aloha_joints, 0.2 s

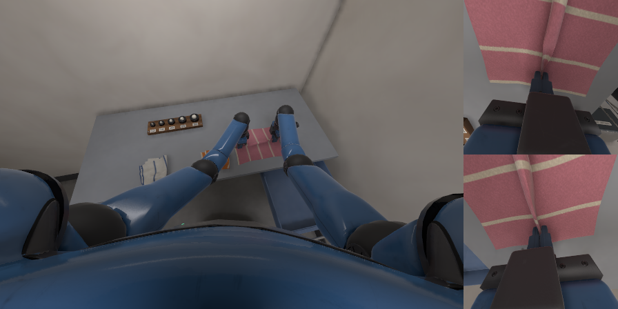R joints 1 40 48 0 -87 -106, 656 -224 813, 0 0 -100, 96 27 0, 5. L joints -24 37 52 0 -89 -51, 598 -15 814, 1 0 -100, -96 -26 -1, 3. Torso joints 677. Base. Camera 95 4 1586, 50 3 -87, 6 -100 0
[-0.418, 0.650, 0.915, 0.001, -1.559, -0.887, 0.03, 0.014, 0.697, 0.831, -0.003, -1.525, -1.853, 0.06, 0.677, 0.000, 0.000, 0.000]

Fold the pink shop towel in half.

[-0.416, 0.654, 0.899, 0.002, -1.552, -0.888, 0.00, 0.014, 0.706, 0.805, -0.002, -1.513, -1.855, 0.07, 0.677, 0.000, 0.000, 0.000]
